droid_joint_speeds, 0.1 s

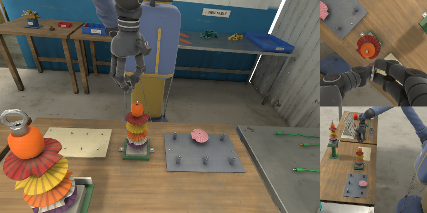R joints 140 11 -134 85 -64 51 -157, 824 -72 342, 0 -1 -100, 68 -73 0, 0, tips 0 -10 175, 15 10 178, -15 8 178. Torso joints 537. Base. Camera 1361 -14 655, -80 8 -60, 4 100 9

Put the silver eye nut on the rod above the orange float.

[-0.08, -0.01, 0.05, 0.04, 0.04, -0.09, 0.10, 1.00, 0.000, 0.000, 0.000, 0.000, 0.000, 0.000, 0.000, 0.000, 0.000, 0.001, 0.000, 0.000, 0.00]
